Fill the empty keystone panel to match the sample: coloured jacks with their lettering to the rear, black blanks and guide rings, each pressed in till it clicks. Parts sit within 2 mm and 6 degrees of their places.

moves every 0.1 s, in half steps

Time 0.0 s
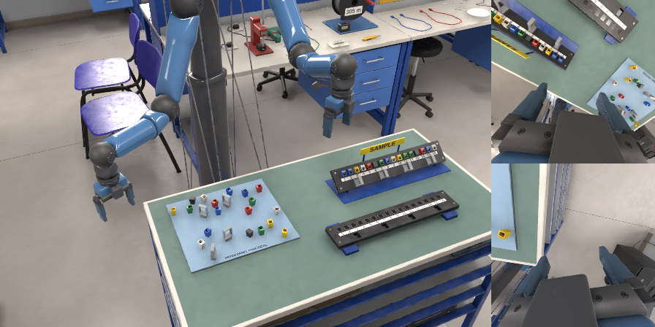C539 R388762510500600500429500430094e424707581 L570718559500600500428500430094e546684630

L500500500500500500460
R507500505500502500500 L505500504487500495460
R516498513500504500500 L511500509466498488460
R533496531500506500500 L521502532460496486500
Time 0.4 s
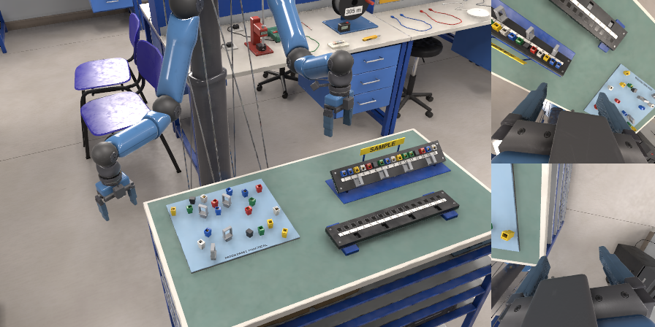C539 R390762512500600500427500432094e425708583 L572718560506599484429493430087e545691636

R554496548500510500500 L534500559470494488500
R574496562500516500500 L544502583482492491460
R586498571500518500500 L552504596488492493466
R590498575500520500500 L554506602490490492500
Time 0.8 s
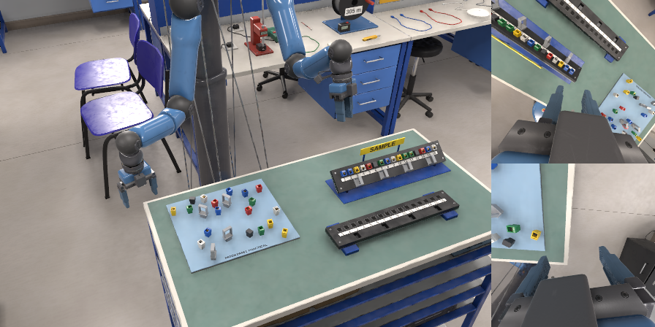C539 R407761526499600500420499441094e434716597 L582718578514595471432488427032e545705653

R592498576501520498500 L553506603494490493500
R592500576501520498500 L552506605497490492500
R590500575501520498500 L552508605499490493500
R590498575501520498500 L554508606500488494500
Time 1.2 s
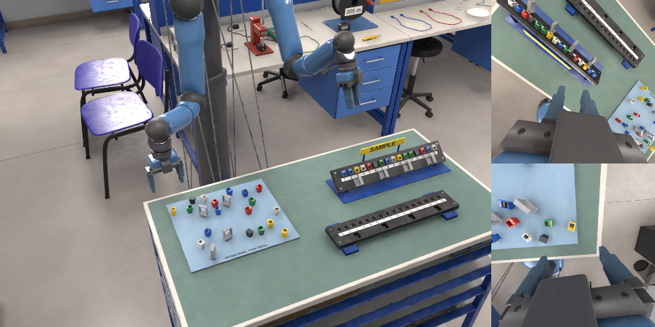C539 R427760542500600500411500454094e444721616 L593720601521593469437489423031e544713669

R592498576501520498500 L554506608503488493500
R584500569501516498500 L554506608505490493500
R568500556501514498500 L554508608507490494500
R547500538501510498500 L554508608507488494500
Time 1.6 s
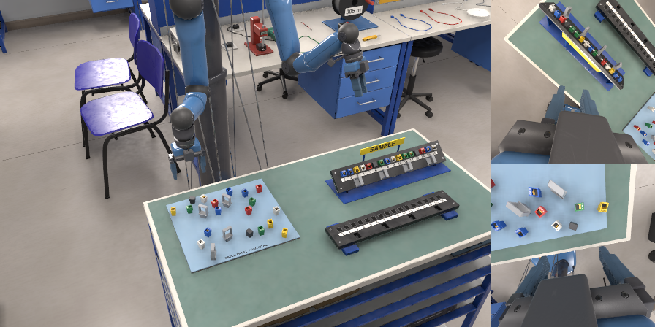C539 R443760556500600499406500465094e446721633 L605721625528592474443494418031e543717681

R530500523503506499500 L552506605507488494500
R515500510 L546506594508490497500
R505500504500502500500 L538504578508490497500
L529504557
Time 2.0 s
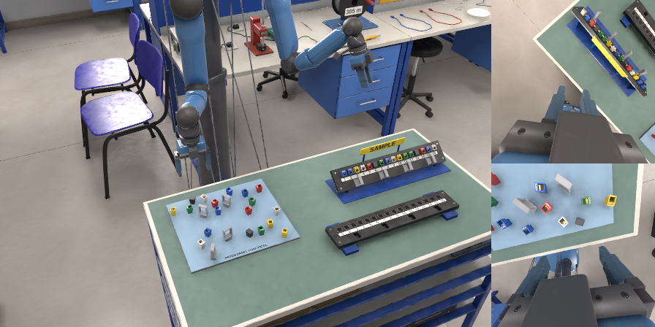C539 R446760558500600500406500467094e446720636 L614722644532592480450499414031e542718688

L518504535503496497500
L510502517
L504500506
hold
hold
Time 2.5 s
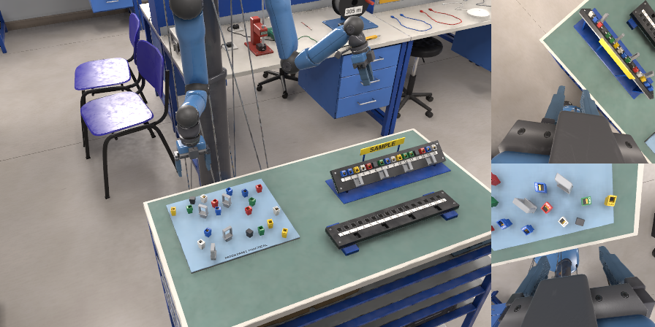C539 R446760558500600500406500467094e446720636 L616722647534592481451500413031e542718689

hold
B500500496
B500500488
B500501480
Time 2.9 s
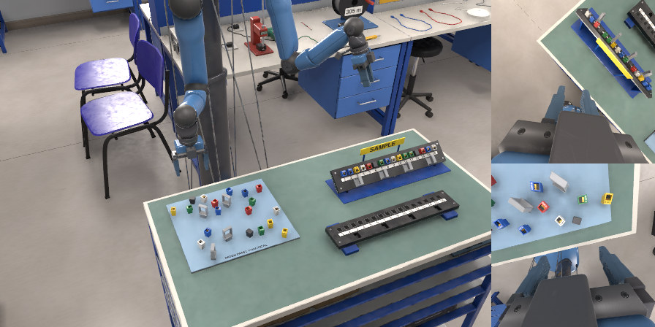C539 R444760559500600500405500469094e445720636 L616722644533592480449500414031e542718688

B500501473
B500501466
B500501459
B501502453
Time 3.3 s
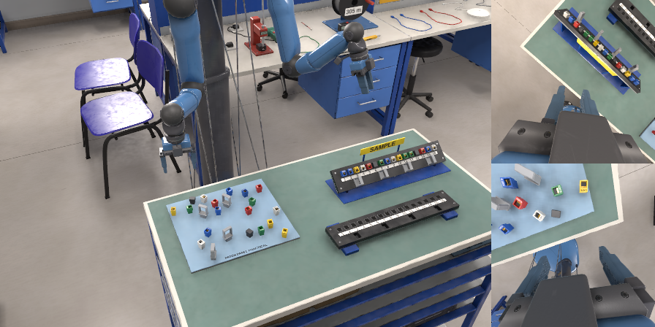C539 R431760563500600500402500480094e442720640 L611722628531592477439500421031e544718681

B501502447
B500502440
B500502435
B501502431
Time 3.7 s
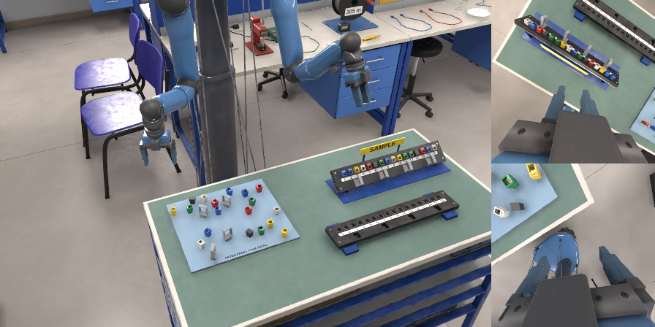C539 R412760573500600500400500499094e436720646 L601722603526592471426500433031e544718668

B501502427
B500502423
B500502420
B501503419
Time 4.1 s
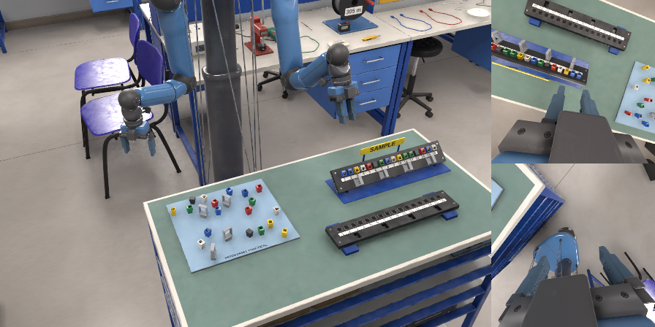C539 R392760588500600500402500519094e431720655 L584722579519592467413500450031e541718652

B501503418
B501503418
B500502418
B500502418
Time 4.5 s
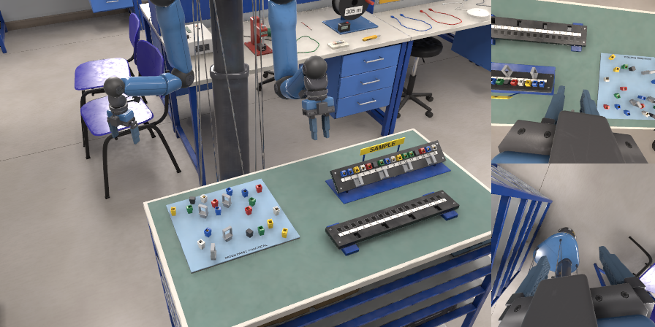C539 R372760614500600500411500546094e428720666 L553723551509592463403500476031e534718636

B501502420
B501503423
B500503427
B500502430
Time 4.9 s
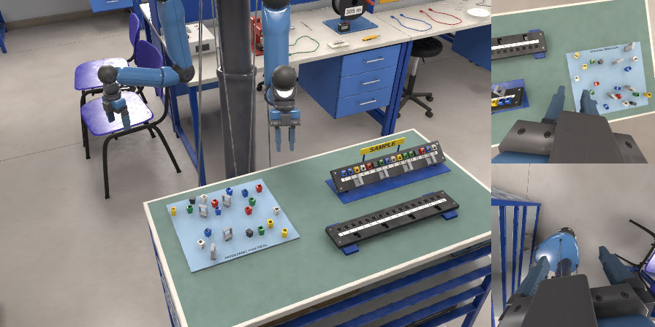C539 R360760639500600500424500565094e427720677 L522722536500592462400500499031e523718623

B501502434
B501502439
B500502445
B500501451
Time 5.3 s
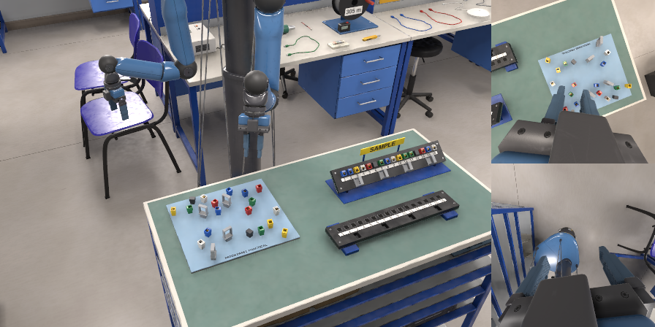C539 R356760660500600500437500578094e429720685 L497722530493592462402500517031e513718614

B500501458
B501501465
B500501471
B500501479
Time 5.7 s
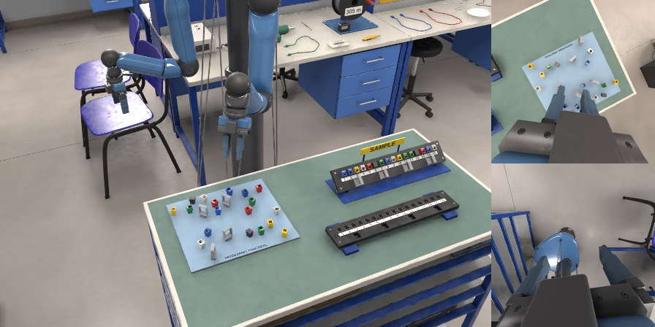C539 R355760672500600500446500584094e431720690 L482722528490592463404500527031e506718610

B500501487
B500500494
hold
hold
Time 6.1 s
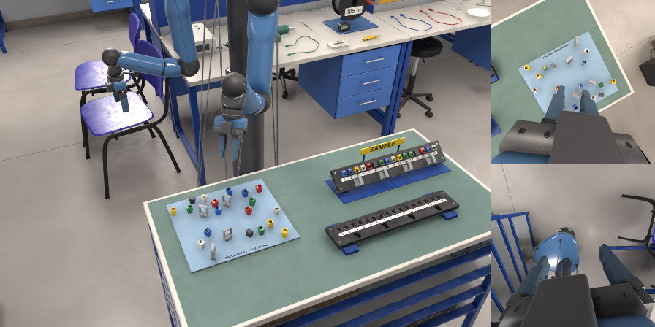C539 R356760674500600500447500585094e431720692 L480722528489592463404500529031e504718609

hold
R500502500 L500502500
R500512500e500512500 L500512500e500512500
R500524500e500526500 L500526500e500526500
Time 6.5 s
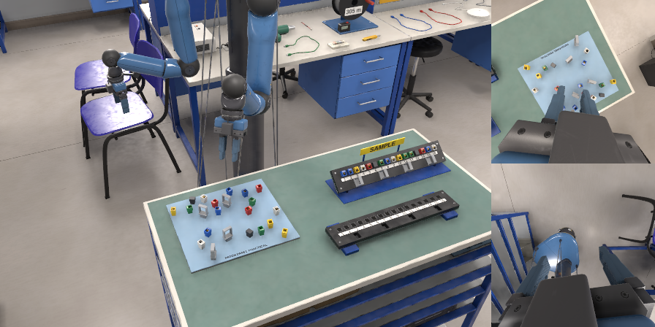C539 R356762674500600500447500585094e431721691 L480724528489592463404500529031e504719610

R500536500e500538500 L500538500e500538500
R500546500e502542501 L500546500e501542503
R500552500e502542501 L500550500e501544506
R500548500e502540501 L500546500e502542504
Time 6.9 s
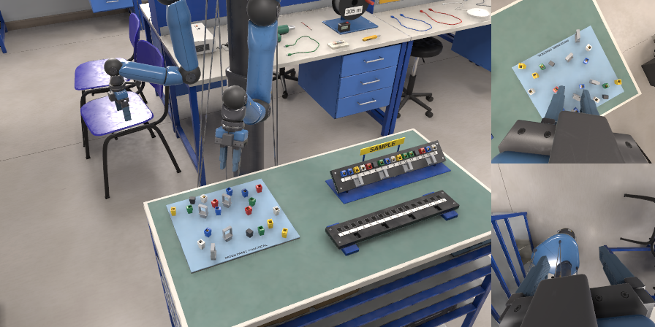C539 R355773674500600500447500585094e431730692 L480735528489592463404500529031e505728610

R500542500e500540500 L500542500e501540503
R500536500e500540500 L500536500e500540500
R500536500e500540500 L502536501e499540497
R500538500e500540500 L500540500e500540500
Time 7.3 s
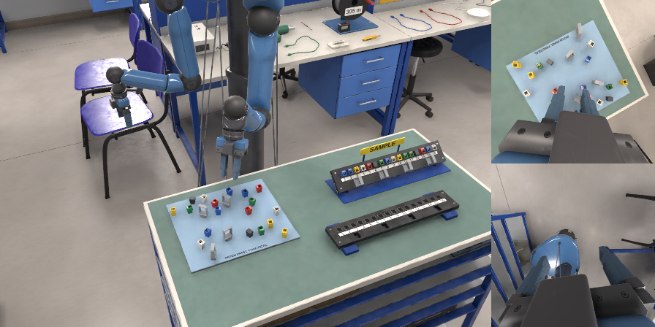C539 R355781674500600500447500585094e431739692 L480744528489592463404500529031e505737610

R500538500e500540500 L500540500e500540500
R500538500e500540500 L500538500e500540500
R500538500e500540500 L500536500e498540499
R500538500e500540500 L500538500e498540499
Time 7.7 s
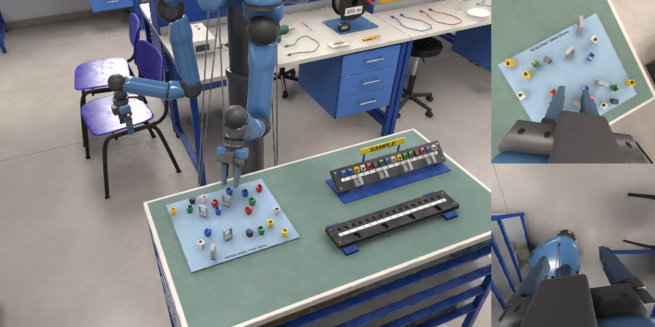C539 R356790674500600500447500585094e431748692 L480752528489592463404500529031e505746610

R500532500e498540499 L500532500e498540496
R500520500e498534499 L500520500e497532493
hold
hold
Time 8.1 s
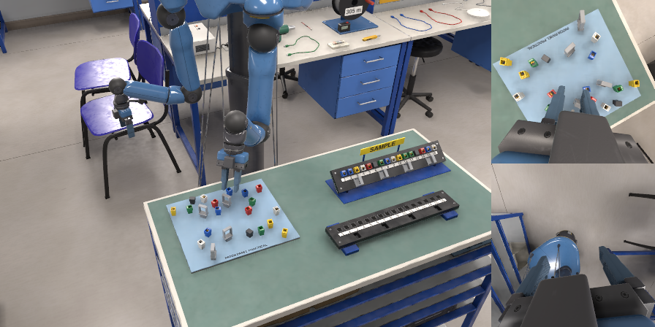C539 R355793674500600500447500585094e431754691 L480756528489592463404500529031e504752609

hold
R502502501
hold
E504500
E520498
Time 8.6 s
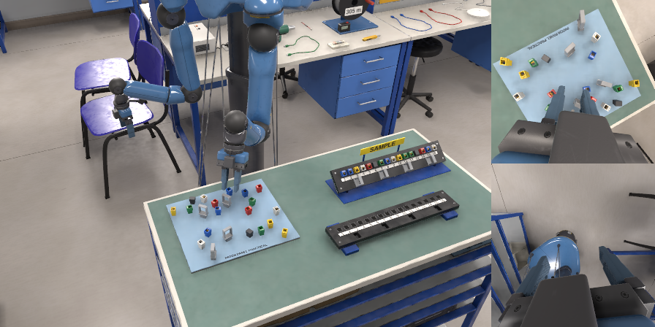C539 R356793674500600500447500585094e431754692 L480756528489592463404500529031e504752609

E549495
E582492
E613489
E634486
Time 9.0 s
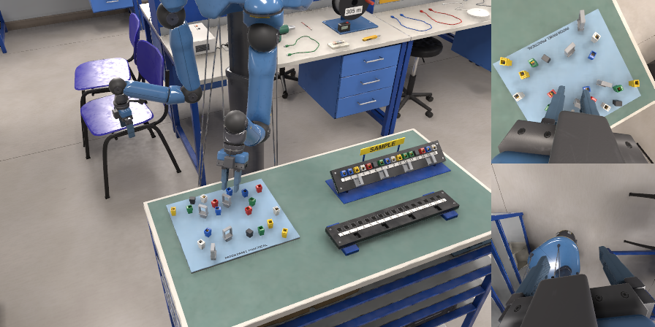C539 R356794674500600500447500585094e431754691 L480756528489592463404500529031e504752609

E644485
E641486
E627488
E601490
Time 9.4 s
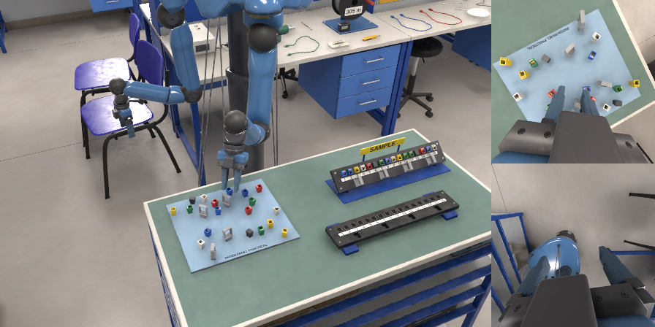C539 R356794674500600500447500585094e431754692 L480756528489592463404500529031e504752609

E567493
hold
hold
hold
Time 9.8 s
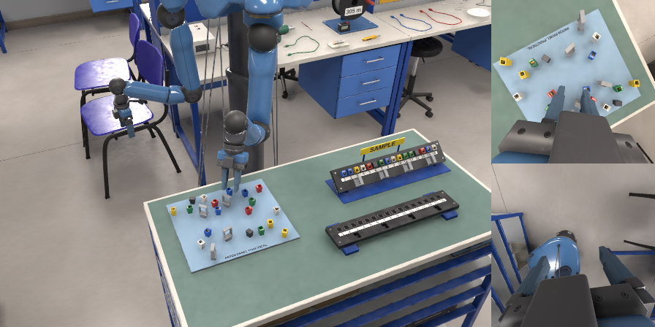C539 R356794674500600500447500585094e431754692 L480756528489592463404500529031e504752609

hold
hold
hold
L500500500496500501500
L494502489474494511500
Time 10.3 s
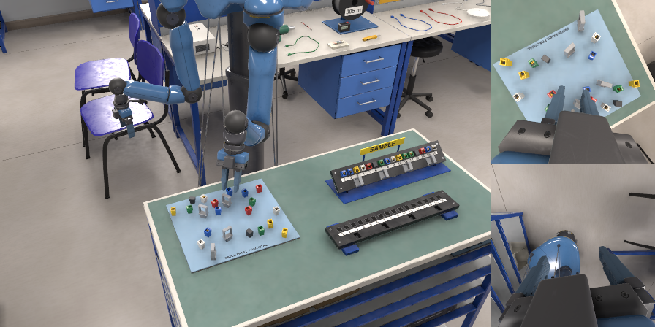C539 R356794674500600500447500585094e431754692 L480756528489592462404500529031e505752610

L488502479451488524500
L482506476469478525500
L476512473504466523500
L470522462528456523500
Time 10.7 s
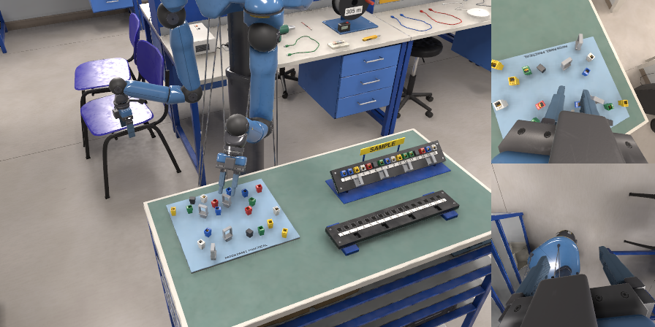C539 R356793674500600500447500585094e431754692 L476758523483581444402488513031e507754619

L463528457538448525500
L461530456541442522500
L464528461541440518500
L466524463543438512500
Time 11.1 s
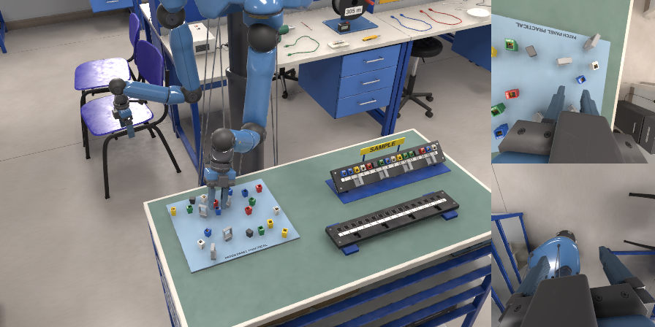C539 R355794673500600500447500585094e431754691 L469764514488592462407476472031e499749600

L466522465543438508500
L469520468536444503500
L474520473529456499500
L483516483525470496500
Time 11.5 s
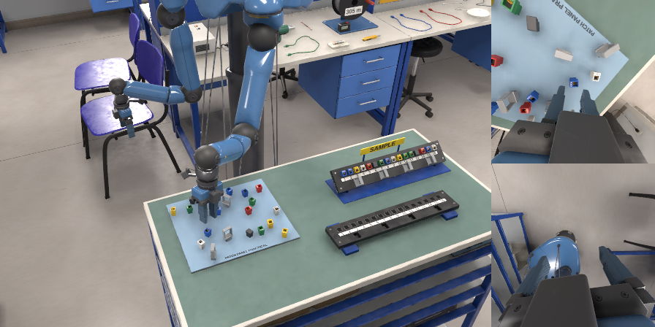C539 R356794674500600500447500585094e431754692 L461769506496599489433489427031e492739583

L491510492523480494500
L498504500515490495500
hold
L500500500
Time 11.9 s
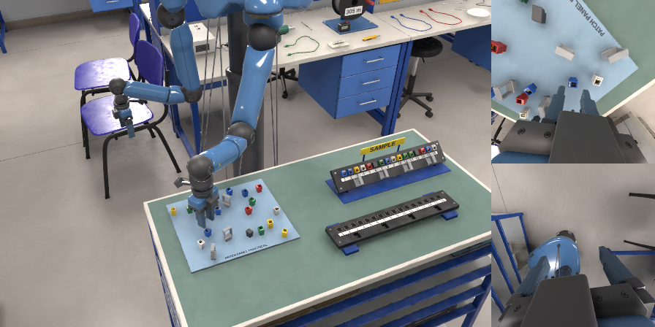C539 R356794674500600500447500585094e431754691 L460771505500600500440500420031e489734576

L500500500
L500500500500500500500
L502510500500496500500
L502524500500492500500
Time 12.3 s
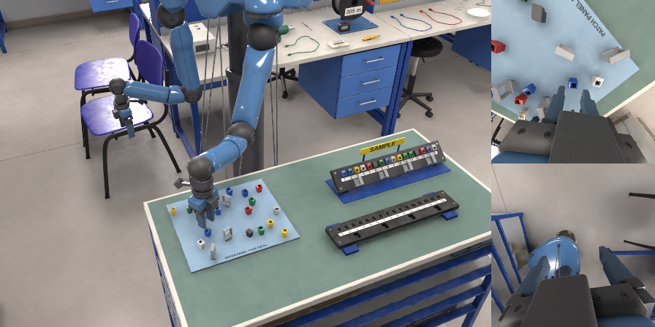C539 R356794674500600500447500585094e431754692 L460772505500600500441500419031e489734577

L502534500500492500500
L502538500
L502534500
L502528502
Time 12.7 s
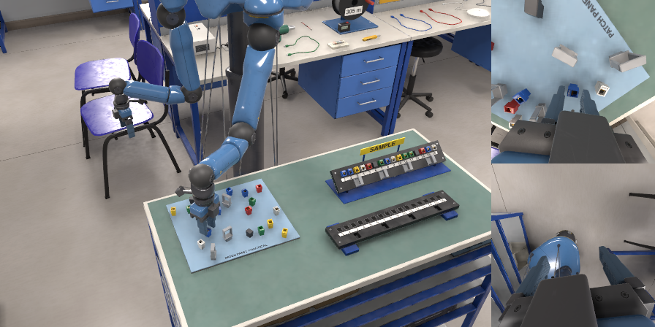C539 R356794674500600500447500585094e431754692 L461780505500600500444500417031e490735578

L500520502
L500512500498500500469
hold
hold
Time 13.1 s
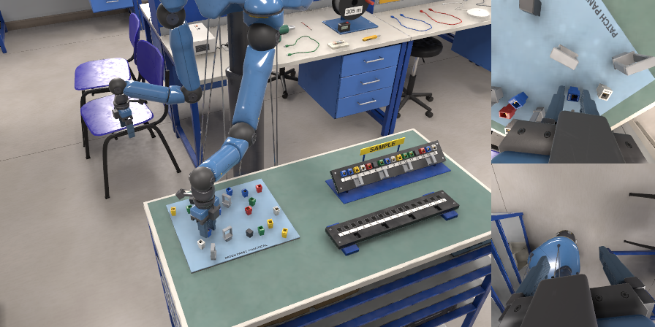C539 R356794674500600500447500585094e431754691 L461783505500600500444500417031e490736579

L500500500
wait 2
L500500500
L500498500
L500494500
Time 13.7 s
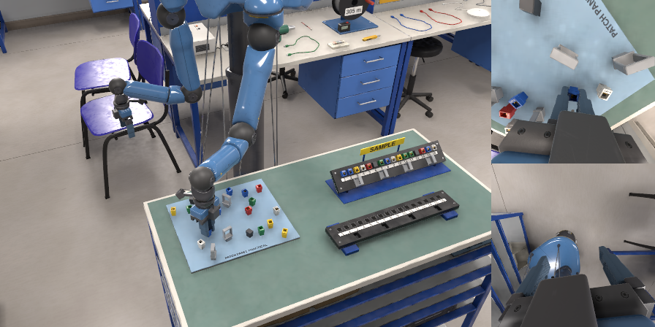C539 R356794674500600500447500585094e431754691 L461782505500600500444500417020e490736579

L500482500498500502500
L500466498495500503500
L511456498491496504500
L525450498489492504500
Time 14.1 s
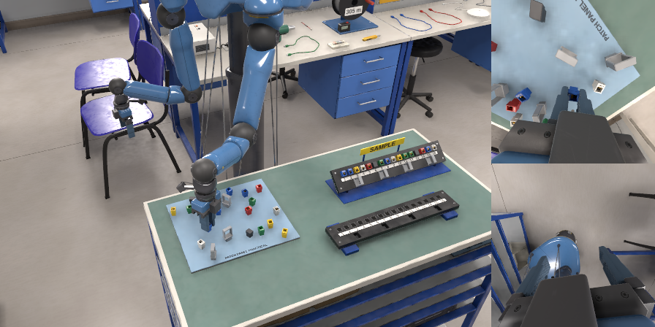C539 R356794674500600500447500585094e431754691 L462775505498600494445494416020e491737580

L551452497487486504500
L580458494487480504500
L607468495489474504500
L623478496491468502500
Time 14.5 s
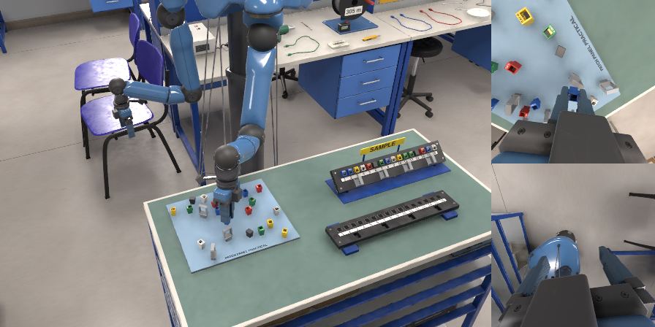C539 R356794674500600500447500585094e431754691 L481766504496599485460485409020e499741583

L629488497496466501500
L630494500498468500500
L630498500500468500500
L628504499500466500500
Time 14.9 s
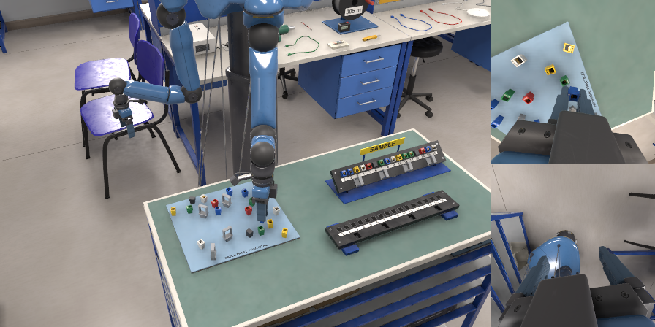C539 R356794674500600500447500585094e431754691 L510765504499599483484483403020e509743585

L628506499502466498500
L630508500502468498500
L630508501504468501500
L628510501506468501500
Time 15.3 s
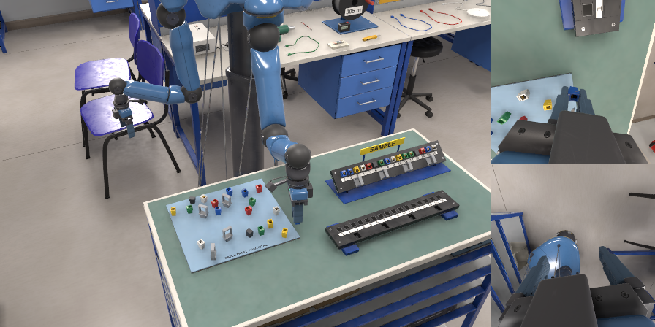C539 R356794674500600500447500585094e431754691 L538767504503599486509486401020e520741584

L628510501510468502500
L626508501512468502500
L609506502511472504500
L587506502509476504500
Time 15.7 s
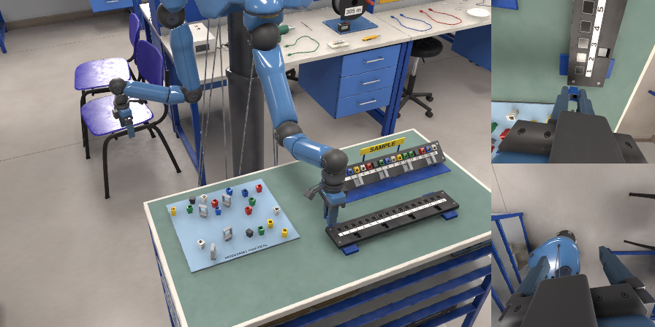C539 R356794674500600500447500585094e431754691 L564769504502600495531495405020e532735578

L558504503509484504500
L534502502508490501500
L516500501504496501500
L504500501
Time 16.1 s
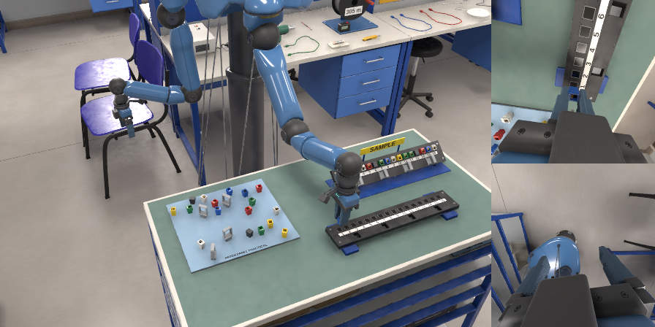C539 R356794674500600500447500585094e431754691 L571770504500600500538500407020e537730575

L500498500500500500500
hold
L500500500
hold
L500502500
L500506500
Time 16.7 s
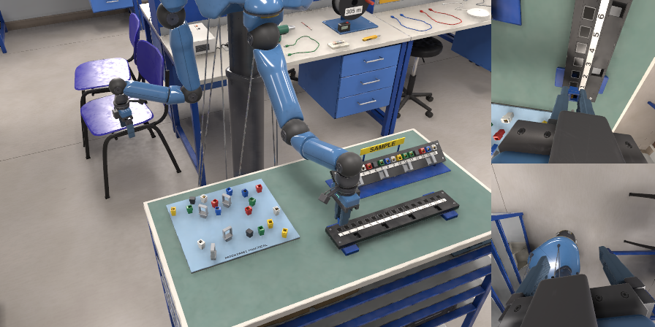C539 R356794674500600500447500585094e431754692 L571770504500600500538500407020e537730575

L498508500
L498510500
L500510500
L500512500
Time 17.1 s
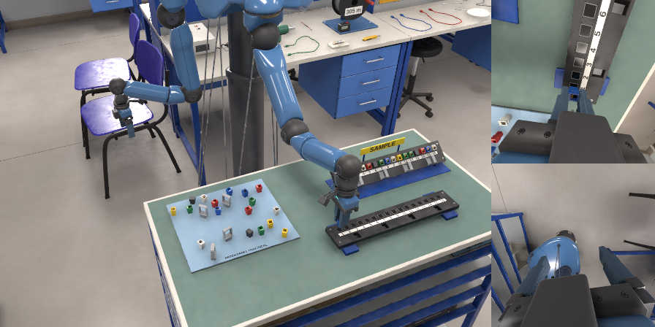C539 R356794674500600500447500585094e431754691 L571773504500600500538500407020e537731575

L500510500
L498510500
L498510500
L500512500
